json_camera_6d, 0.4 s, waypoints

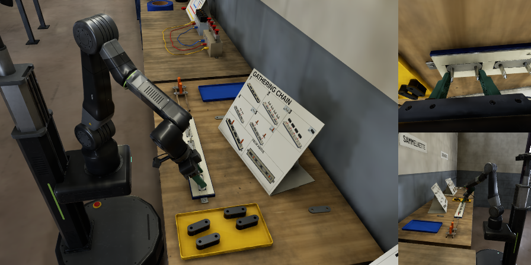R 6 155 1032, 48 65 60, -18 -59 79, 57. Base. Camera 793, 0 -79 -61
{"arm": {"position": [0.006, 0.155, 1.032], "rotation": [-0.860, 0.481, 0.170, -0.177, -0.593, 0.785], "gripper": 0.057}, "base": [0.000, 0.000, 0.000]}

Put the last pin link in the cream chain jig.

{"arm": {"position": [0.005, 0.156, 1.033], "rotation": [-0.861, 0.480, 0.169, -0.177, -0.593, 0.785], "gripper": 0.069}, "base": [0.000, 0.000, 0.000]}
